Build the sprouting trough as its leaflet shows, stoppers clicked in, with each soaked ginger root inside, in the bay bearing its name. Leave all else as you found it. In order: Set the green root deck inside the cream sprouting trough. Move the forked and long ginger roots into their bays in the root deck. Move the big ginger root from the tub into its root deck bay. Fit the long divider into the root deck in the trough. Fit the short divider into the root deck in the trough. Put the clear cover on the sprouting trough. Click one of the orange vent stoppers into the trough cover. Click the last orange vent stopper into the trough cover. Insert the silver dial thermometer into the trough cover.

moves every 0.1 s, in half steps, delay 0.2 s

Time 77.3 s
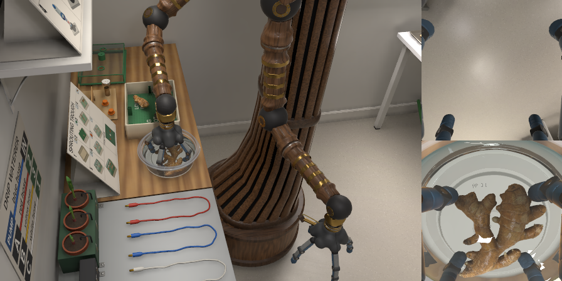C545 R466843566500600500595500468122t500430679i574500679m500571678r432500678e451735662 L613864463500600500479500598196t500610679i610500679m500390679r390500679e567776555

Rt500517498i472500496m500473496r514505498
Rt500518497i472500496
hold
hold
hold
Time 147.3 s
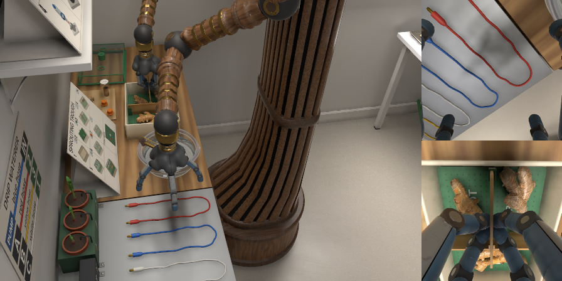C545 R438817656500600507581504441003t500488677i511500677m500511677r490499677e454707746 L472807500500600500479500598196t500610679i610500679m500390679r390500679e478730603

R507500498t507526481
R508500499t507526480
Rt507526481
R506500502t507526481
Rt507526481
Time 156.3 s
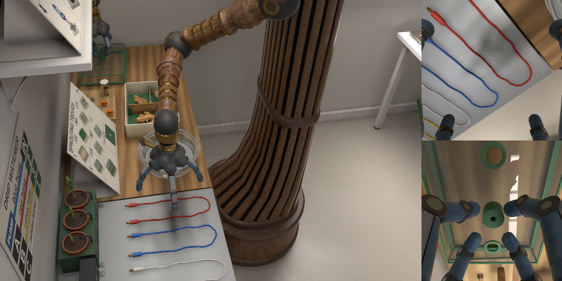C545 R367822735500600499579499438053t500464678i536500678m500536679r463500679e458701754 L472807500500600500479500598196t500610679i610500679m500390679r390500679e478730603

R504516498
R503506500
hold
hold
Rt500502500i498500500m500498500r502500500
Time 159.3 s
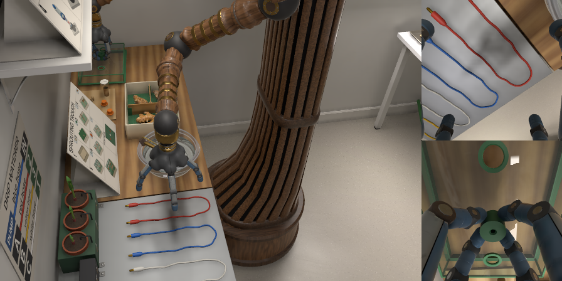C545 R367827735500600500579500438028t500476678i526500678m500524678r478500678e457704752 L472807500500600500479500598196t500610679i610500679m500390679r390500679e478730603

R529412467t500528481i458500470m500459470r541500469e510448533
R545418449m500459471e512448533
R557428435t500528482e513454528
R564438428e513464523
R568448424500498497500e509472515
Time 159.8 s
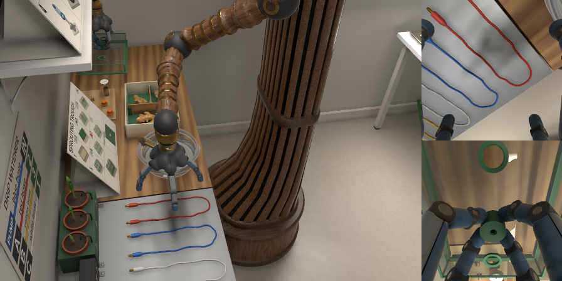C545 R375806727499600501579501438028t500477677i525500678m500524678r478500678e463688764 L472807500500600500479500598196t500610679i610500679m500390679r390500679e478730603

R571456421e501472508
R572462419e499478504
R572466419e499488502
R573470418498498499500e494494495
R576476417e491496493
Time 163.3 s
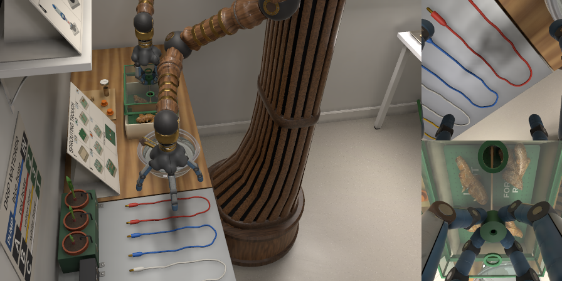C545 R440803645501600500580500440028t500477677i526500678m500524678r478500678e449701742 L472807500500600500479500598196t500610679i610500679m500390679r390500679e478730603

R506510482
R503508492
hold
hold
hold
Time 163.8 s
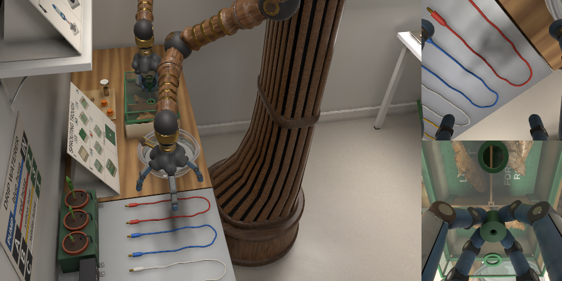C545 R441806639501600501580500440028t500477677i526500678m500524678r478500678e447705738 L472807500500600500479500598196t500610679i610500679m500390679r390500679e478730603

R503496500
R502496501500498500500
hold
hold
R501498498
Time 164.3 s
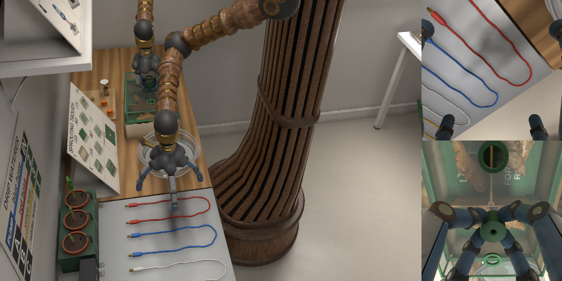C545 R441806639501600500580500441028t500477677i526500678m500524678r478500678e447704738 L472807500500600500479500598196t500610679i610500679m500390679r390500679e478730603

R502502497t501527483
R504504498
R503504500
R501504498
R502504497
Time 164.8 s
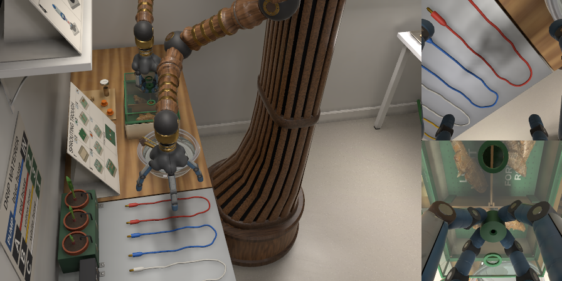C545 R441807639501600500581500441028t500477677i526500678m500524678r478500678e447705738 L472807500500600500479500598196t500610679i610500679m500390679r390500679e478730603

R504502498
hold
R503496500
hold
hold
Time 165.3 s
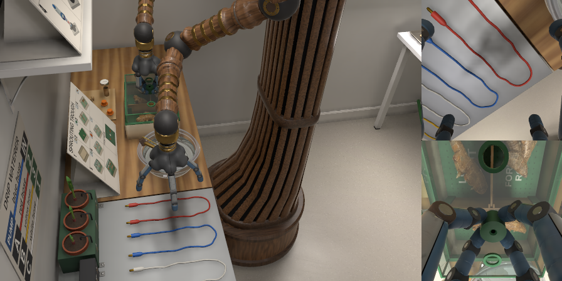C545 R441809639501600500581500441028t500477677i525500678m500524678r478500678e448706738 L472807500500600500479500598196t500610679i610500679m500390679r390500679e478730603

hold
hold
R504498498
hold
hold
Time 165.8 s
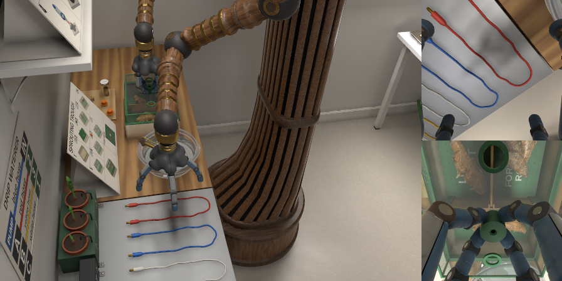C545 R441809639501600500581499441028t500477677i525500678m500524678r478500678e448706738 L472807500500600500479500598196t500610679i610500679m500390679r390500679e478730603

R501496498
hold
hold
hold
R503498500t501517490i473501484m500473484r527500483
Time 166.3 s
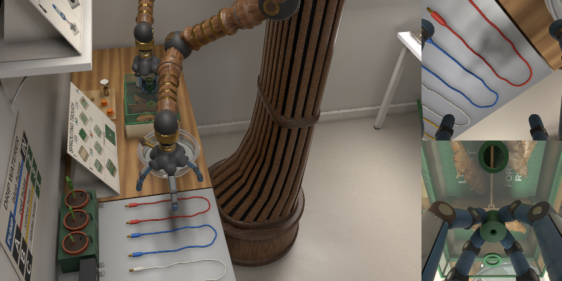C545 R441809639501600500581499441028t500477677i526500678m500524678r478500678e447706738 L472807500500600500479500598196t500610679i610500679m500390679r390500679e478730603

Rt500503499i495500498m500495498r505500498
Rt500499500i501500500m500501500r499500500
Rt500499500i501500500m500501500r499500500
Rt500499499i501500499m500501499r499500499
Rt500498499i502500499m500502499r499500499
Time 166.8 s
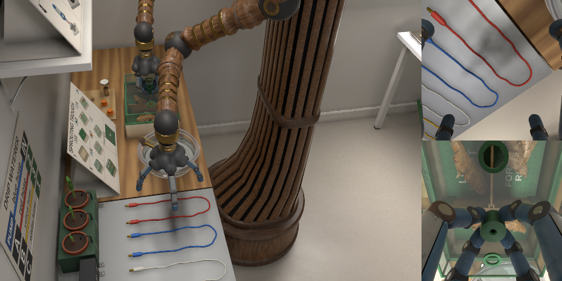C545 R441808639501600500581500441031t500475678i527500679m500526679r477500679e448706738 L472807500500600500479500598196t500610679i610500679m500390679r390500679e478730603

Rt500493500i506500500m500506500r491500500
Rt500492501i506500501m500507501r489500500
Rt500495501i504500501m500505501r492500501
Rr497500501
hold
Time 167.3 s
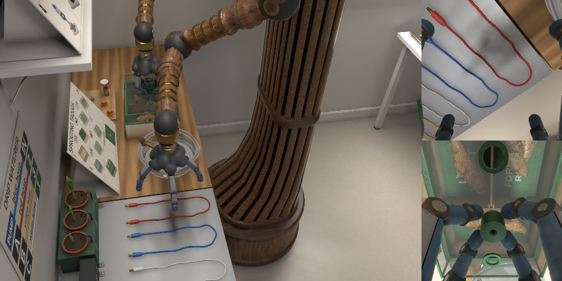C545 R441809639501600500581500441046t500467678i533500678m500533679r467500678e448706738 L472807500500600500479500598196t500610679i610500679m500390679r390500679e478730603

hold
R504484498
R504466498
R501448498
R494438501t500502500i498500500m500497500r504500499
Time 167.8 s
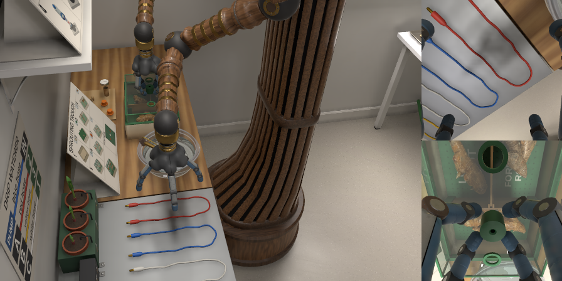C545 R441806639501600500581499441047t500467678i534500679m500534679r466500679e447704738 L472807500500600500479500598196t500610679i610500679m500390679r390500679e478730603

R468448508500502500500t500504500i495500500m500495500r506500499
R435468517500504500500m500495500r505500500
R416492523501506498500t500499500i499500500m500499500r501500500
R407510524500506500500t500506498i491500496m500491496r509500496
R407524524500504500500t500501500i498500500m500498500r501500500
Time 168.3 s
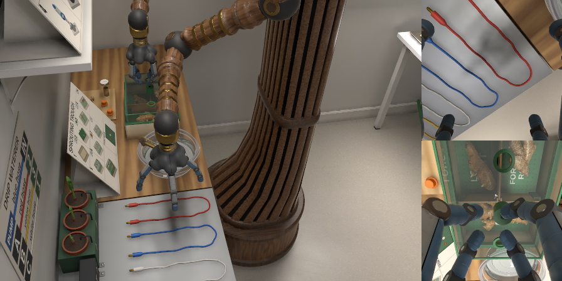C545 R431794642501600500579500439040t500470678i530500679m500529679r471500679e446697741 L472807500500600500479500598196t500610679i610500679m500390679r390500679e478730603

R410532526502504501500t500503499i495500498m500494498r505500498e493504487
R413536523500506503500t500508496i487500494m500486494r513500494e492508484
R416540523500506503500t500500501i499500500m500499500r501500500e493514479
R419548522500504503500t500503499i495500498m500495498r504500498e493522474
R421554522500504503500t500495503i509500505m500510505r491500505e492526468
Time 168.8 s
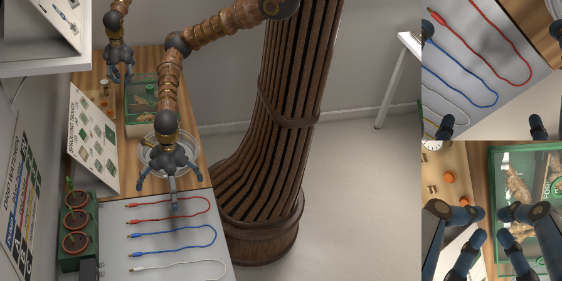C545 R408802648502600501577499436026t500475676i522500676m500521676r479500675e445697739 L472807500500600500479500598196t500610679i610500679m500390679r390500679e478730603

R429560518499506504500t500497502e493532467
R439560516m500508503r493500503e494534462
R460556512500504503500e497534465
R477548507e498528470
R492536501
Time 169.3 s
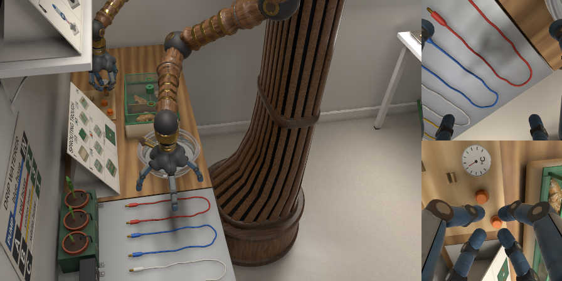C545 R385819655502600500574499432035t500472679i527500679m500527679r473500679e443706729 L472807500500600500479500598196t500610679i610500679m500390679r390500679e478730603

R498522499
R503510500500502503500
hold
hold
R502498497
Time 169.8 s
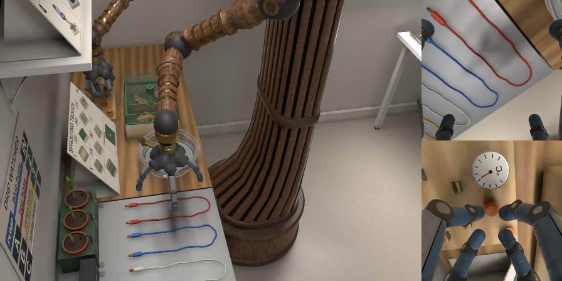C545 R383826656501600500572500431036t500472679i527500679m500528679r472500679e443709727 L472807500500600500479500598196t500610679i610500679m500390679r390500679e478730603

hold
hold
hold
R502496497
hold
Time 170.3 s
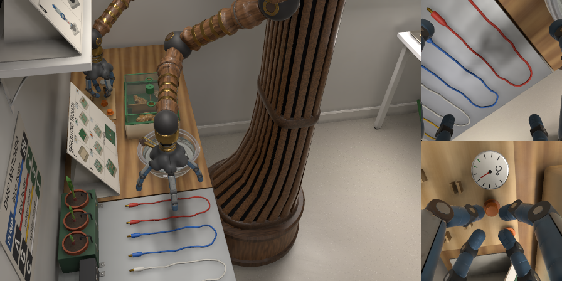C545 R383826655500600500572500431036t500472679i527500679m500528679r472500679e443709727 L472807500500600500479500598196t500610679i610500679m500390679r390500679e478730603

hold
hold
R502518497
R501538496
R502546497
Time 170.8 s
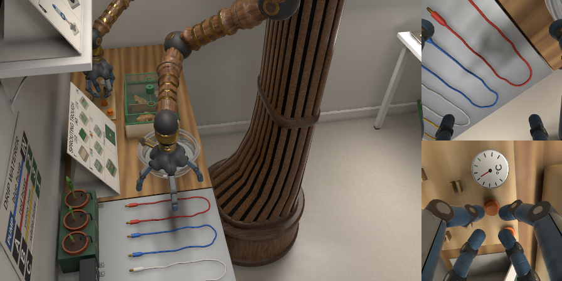C545 R382826655500600500572500431036t500472679i527500679m500528679r472500679e443710726 L472807500500600500479500598196t500610679i610500679m500390679r390500679e478730603

R502544497
R504536498
R503524500
R503512500
hold
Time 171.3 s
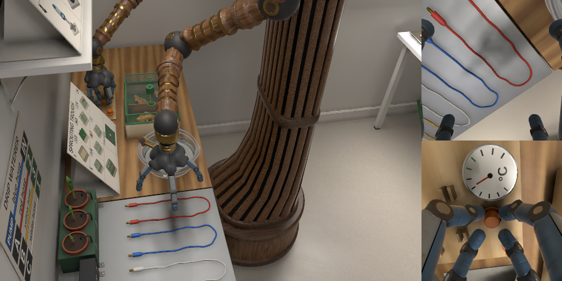C545 R383838655501600500572500431036t500472679i527500679m500528679r472500679e444716722 L472807500500600500479500598196t500610679i610500679m500390679r390500679e478730603

hold
Rt500503500i497500500m500497500r502500500
Rt500505500i494500500m500495500r504500500
Rt500505500m500495500r504500500
Rt500505500i494500500m500495500r505500500
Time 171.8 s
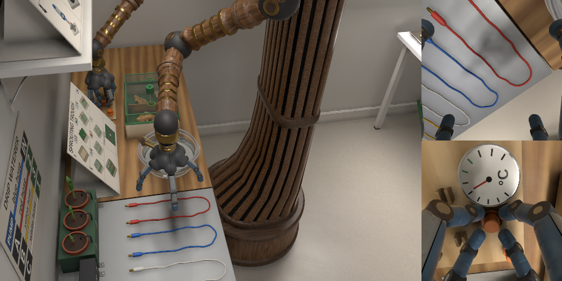C545 R383840655500600500572500431035t500473679i527500679m500527679r473500679e445717721 L472807500500600500479500598196t500610679i610500679m500390679r390500679e478730603

Rt500505500i494500500m500494500r505500500
Rt500505500i494500500m500494500r505500500
Rt500501500i498500499m500499500r502500500
R501498498t500512493i482500489m500483490r516500491
Rt500523485i467500476m500467477r532500478
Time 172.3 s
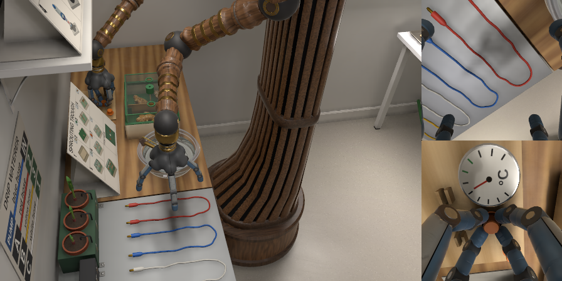C545 R383839655500600500572500431021t500480680i519500680m500521680r478500680e445717721 L472807500500600500479500598196t500610679i610500679m500390679r390500679e478730603

Rt500530478i457500466m500457466r542500467
Rt500529479
Rt500528480
hold
Rt500527481
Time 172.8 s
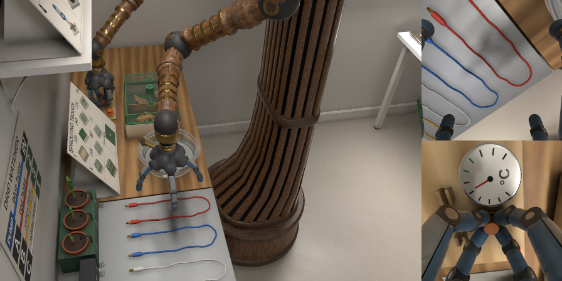C545 R382840655500600500572500431017t500483678i517501679m500519679r479500679e445717721 L472807500500600500479500598196t500610679i610500679m500390679r390500679e478730603

hold
R503494500e495494493
R503482500e493486499
R501464498
R504448498
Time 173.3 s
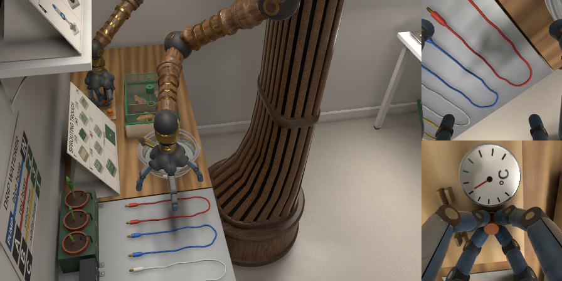C545 R383839655500600500572500431017t500483678i517500679m500519679r479500679e444716722 L472807500500600500479500598196t500610679i610500679m500390679r390500679e478730603

R506436499
R512422502
R522410502e494454533
R536408503e498448542
R550412504i459500467m500457465r542500466e505454545
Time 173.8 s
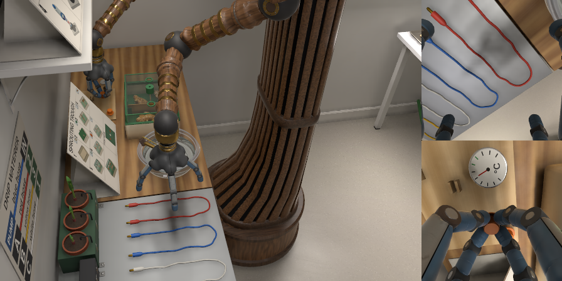C545 R383825655500600500572500431017t500483678i517500679m500519679r479500679e444709728 L472807500500600500479500598196t500610679i610500679m500390679r390500679e478730603

R566422507e514464547
R577434510e518468548
R587450510e522476546
R593460512e525484543
R598472511e526490538
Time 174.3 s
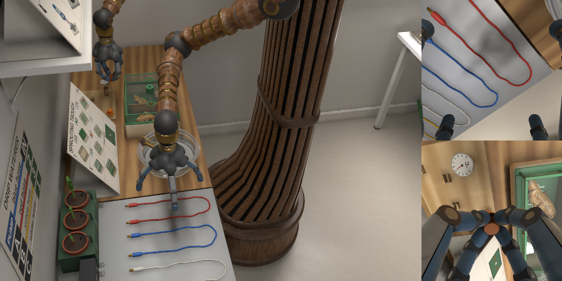C545 R400801657499600500572501431017t500483678i517500679m500519679r480500679e448695746 L472807500500600500479500598196t500610679i610500679m500390679r390500679e478730603

R601484511e529496538
R598496511e530504534
R595506512e529512528
R579514509e524514521
R561520507
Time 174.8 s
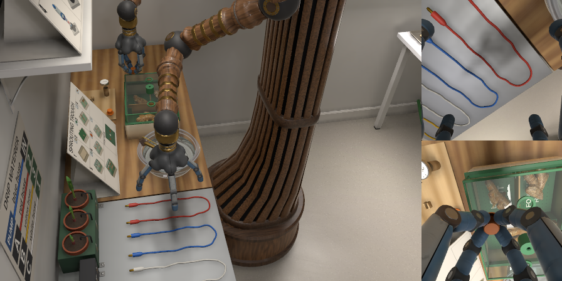C545 R424796660499600500572501431017t500483678i517500679m500519679r480500679e456694755 L472807500500600500479500598196t500610679i610500679m500390679r390500679e478730603

R539520503
R520518501
R508510499
Rt500526482r543501466
hold
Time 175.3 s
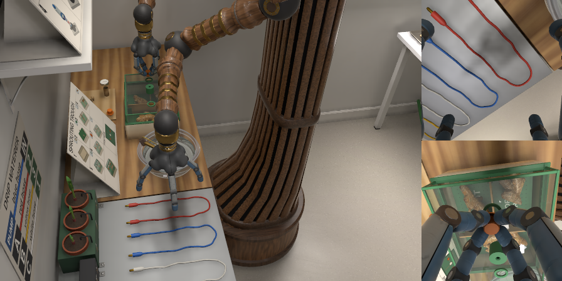C545 R438801662500600500572500431017t500483678i517500679m500519679r480500679e461698758 L472807500500600500479500598196t500610679i610500679m500390679r390500679e478730603

hold
hold
R501506498497500500500
R501512498
R503514500497500500500
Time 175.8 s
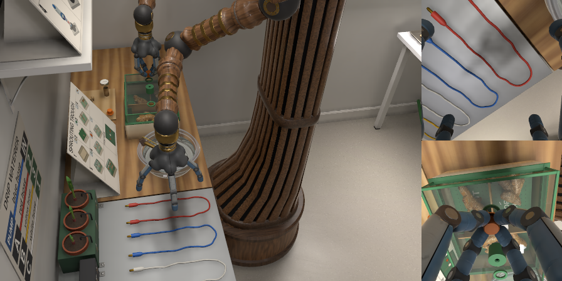C545 R438801662500600500572500431017t500483678i517500679m500519679r480501679e461698758 L472807500500600500479500598196t500610679i610500679m500390679r390500679e478730603

R503514500
R501512498
R502510497
R502508497
R502506497
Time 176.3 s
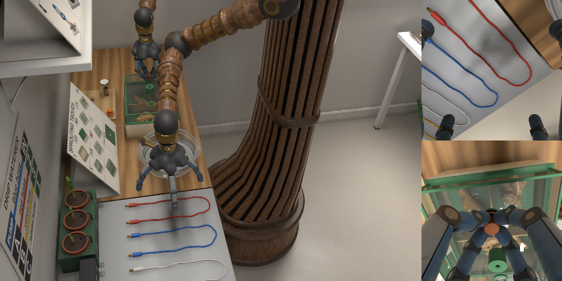C545 R438805663500600498572499431017t500483678i517500679m500519679r480501679e462700759 L472807500500600500479500598196t500610679i610500679m500390679r390500679e478730603

R504506498i459501467m499456464
R503508500
R503508500
R501512498
R501516498
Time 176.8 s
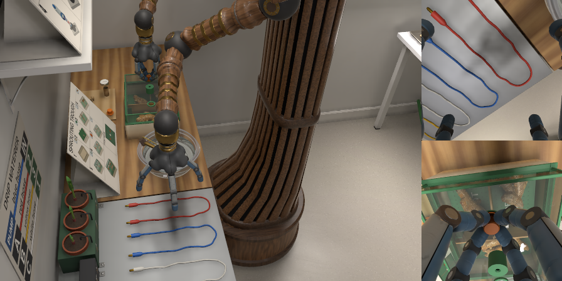C545 R438807662500600498572498431017t500483678i517500678m500519679r480500679e463702758 L472807500500600500479500598196t500610679i610500679m500390679r390500679e478730603

R501518498t500528480i458500466m500458466r542500467
R501520498
hold
hold
R501516498t500515491i477500486m500476486r523500486
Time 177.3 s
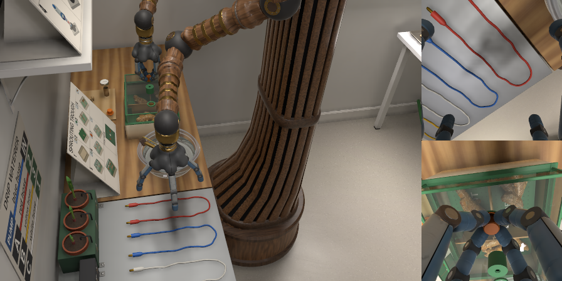C545 R438808662500600498572498431017t500483678i517500678m500519679r479500679e463702758 L473807500500600500479500598196t500610679i610500679m500390679r390500679e478730603

R503510500t500499500i499500500m500499500r501500500
R503504500i501500500m500501500r499500500
R501500498t500499500i502500500m500502500r498500500
R501498498t500499500i502500500m500502500r498500500
R503496500t500498500i503500500m500502500r497500500
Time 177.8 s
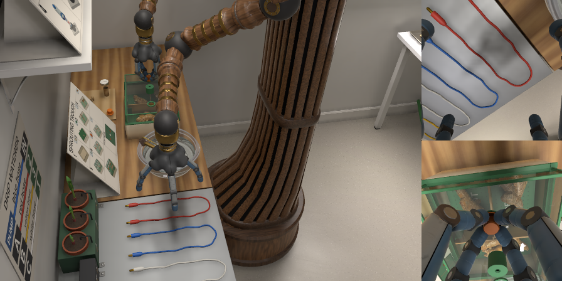C545 R438807662500600498572498431021t500481678i519500679m500521679r478500679e462702758 L472807500500600500479500598196t500610679i610500679m500390679r390500679e478730603

Rt500493500i509500500m500507500r494500500
Ri508500500m500506499r496500500
Ri505500500
Rt500498500m500501500
hold
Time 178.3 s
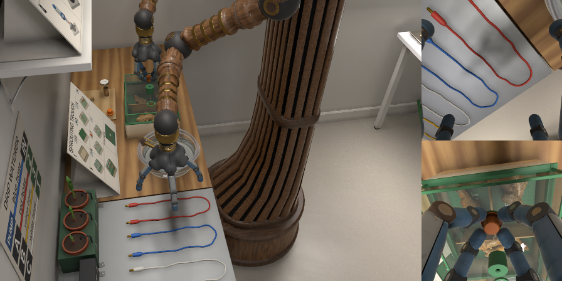C545 R438807662500600498572499431034t500474678i527501679m500527679r473500679e462702759 L472807500500600500479500598196t500610679i610500679m500390679r390500679e478730603

hold
R502482497
R502462497
R501444498
R495432496502498501500
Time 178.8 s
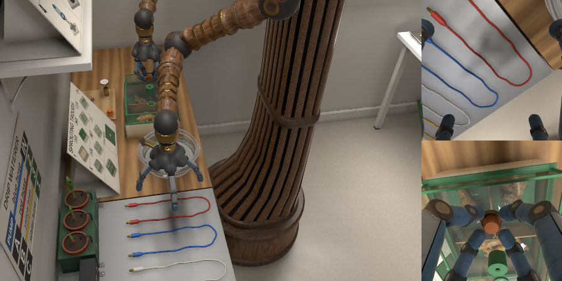C545 R438805662500600498572499431036t500473678i527501679m500528679r473500679e462700759 L472807500500600500479500598196t500610679i610500679m500390679r390500679e478730603

R475430483500496500500
R449440467500494500500
R427466457501494498500
R418494453503494500500
R416518451502494501500
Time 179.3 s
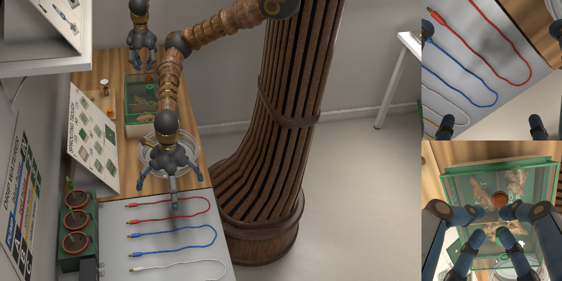C545 R432789659499600498574499433036t500473678i528501679m500528679r473500679e457692757 L473807500500600500479500598196t500610679i610500679m500390679r390500679e478730603

R420532452500494500500e455514434
R425544456499494502500e461520433
R430554460500494503500
R436566465500494503500
R444574468500494503500
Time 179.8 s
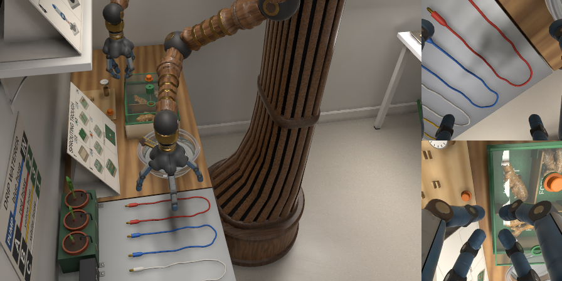C545 R407796645501600499578499438036t500473678i528501679m500528679r473500679e442695736 L472807500500600500479500598196t500610679i610500679m500390679r390500679e478730603

R456580475502494504500
R468582480501494506500e492542445
R482574488499494504500e498536458
R492558494
R498542499500498503500
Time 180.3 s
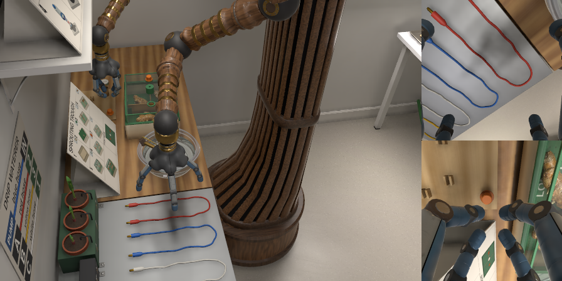C545 R394815638501600500582499442036t500473678i528501679m500528679r473500679e439705723 L472807500500600500479500598196t500610679i610500679m500390679r390500679e478730603

R500526500500498503500
R503510500
R503502500
hold
hold
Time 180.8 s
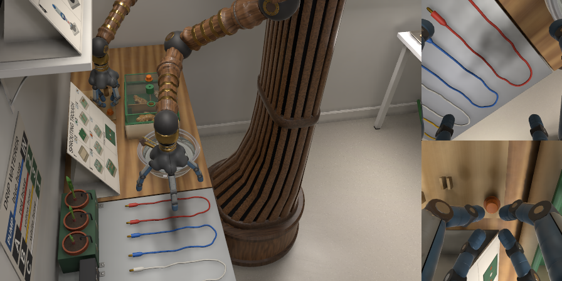C545 R392826638500600500583500444036t500473678i528501679m500528679r473500679e440710719 L472807500500600500479500598196t500610679i610500679m500390679r390500679e478730603

R503510500
R502524501
R502538501
R502542501
R503538500
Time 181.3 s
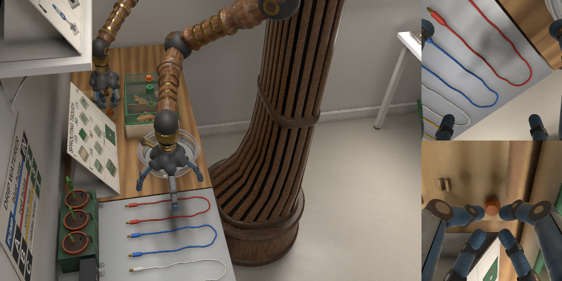C545 R392829638500600500583500444036t500473678i528501679m500528679r473500679e441713717 L472807500500600500479500598196t500610679i610500679m500390679r390500679e478730603

R500530500e501514480
R503522500
R504514498
R503508500
hold
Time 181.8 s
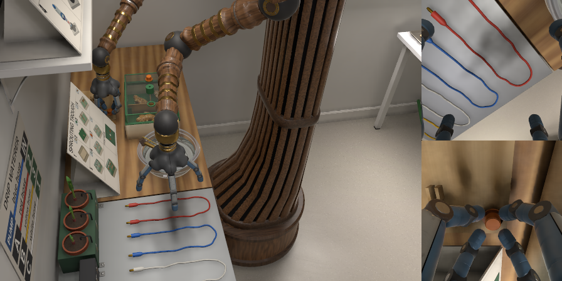C545 R392839638500600500583500444036t500473678i528501679m500528679r473500679e442717714 L472807499500600500479500598196t500610679i610500679m500390679r390500679e478730603

hold
Rt500502500i498499500m500497500r503500500
Rt500504500i496499500m500495500r505500500
Ri496500500m500495500
Rt500504500i495500500m500495500r505500500
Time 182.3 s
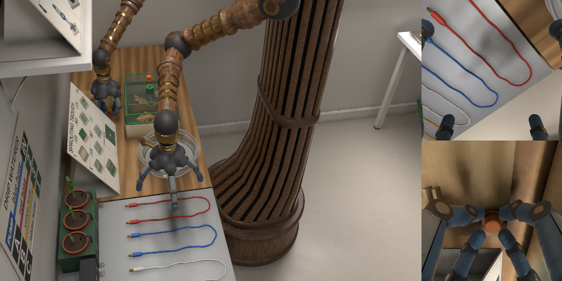C545 R392840638500600500583500444033t500474678i527500679m500526679r474500679e442717714 L472807500500600500479500598196t500610679i610500679m500390679r390500679e478730603

Rt500504500i495500500m500495500r505500500
Rt500504500i495500500m500495500r505500500
Rt500504501i495500500m500494500r506500500
Rt500505497i492500495m500491495r509500495
Rt500516490i475500484m500475483r525500483
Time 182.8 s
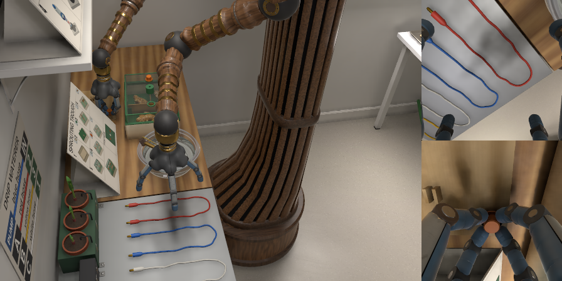C545 R392840638500600500583500444021t500479679i521500679m500520680r480500680e442717714 L472807500500600500479500598196t500610679i610500679m500390679r390500679e478730603

Rt500526481i462500471m500461470r538500470
Rt500528480i459500468m500459467r541500467
hold
hold
Rt500526482i459498468
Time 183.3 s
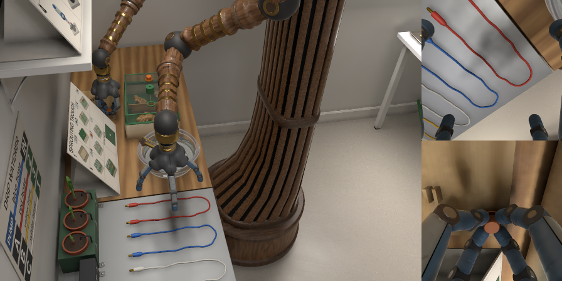C545 R392840638500600500583500444017t500482677i519501678m499518679r482499679e442717714 L472807500500600500479500598196t500610679i610500679m500390679r390500679e478730603

Rm502459467r541502467
hold
hold
R502478501
R503458500
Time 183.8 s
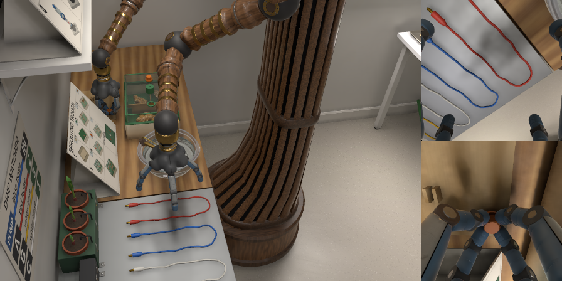C545 R392840638500600500583500444017t500482677i519501678m499518679r482499679e442717714 L472807500500600500479500598196t500610679i610500679m500390679r390500679e478730603

R503442500
R505432494
R509416482e481456508
R516406467e477452500
R524408453i459497468m503459467r542503467e479458491
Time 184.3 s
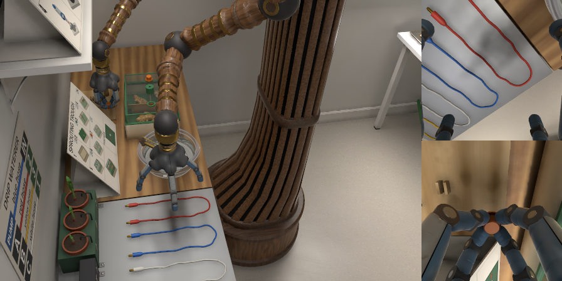C545 R392826637499600500583501444017t500482677i519501678m499518679r482499678e440709720 L472807500500600500479500598196t500610679i610500679m500390679r390500679e478730603

R534418440e479466478
R546428432e479474468
R559438429e482482465
R572450435e485488468
R586462446e491498473
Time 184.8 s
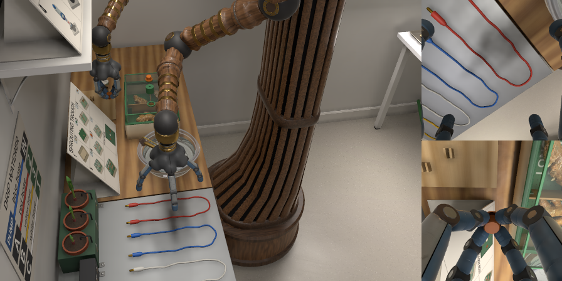C545 R401803623499600500583501444017t500482677i519501678m500518679r482500678e434699716 L472807500500600500479500598196t500610679i610500679m500390679r390500679e478730603

R597474465e497504485
R605486481e501506496
R607498500i459496468r542504467
R601506514
R585514521
